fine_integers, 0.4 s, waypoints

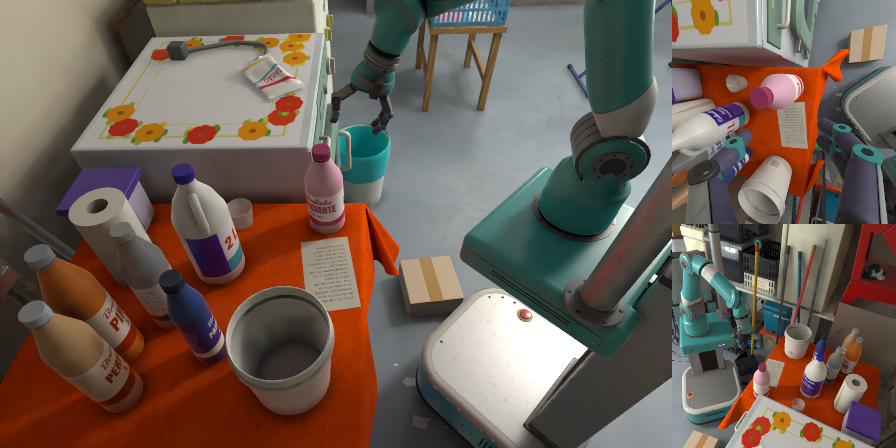R 419 230 996, 28 18 -94, -60 -73 -32, 66, tips 0 -41 123, 10 40 123, -10 40 123. Camera -68 696 1462, 52 -42 -74, -68 -74 -5
41890,22955,99613,-26818,9869,-2983,6586,0,-4053,12266,967,3969,12312,-967,3977,12296

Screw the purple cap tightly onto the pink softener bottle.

41613,22658,99871,-26790,9592,-3098,6619,0,-4076,12265,967,4004,12311,-967,3943,12358
